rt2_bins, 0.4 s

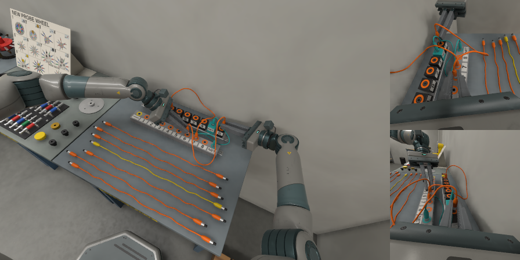R 780 -205 95, 24 91 -34, 97 -26 0, 13. L 694 -53 71, 19 -69 -70, -97 -26 0, 13. Base. Camera 263 -250 682, 58 20 -79, 42 -90 8

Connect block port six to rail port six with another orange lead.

0 127 129 116 127 126 128 255 128 128 116 128 128 128 255 128 128 128
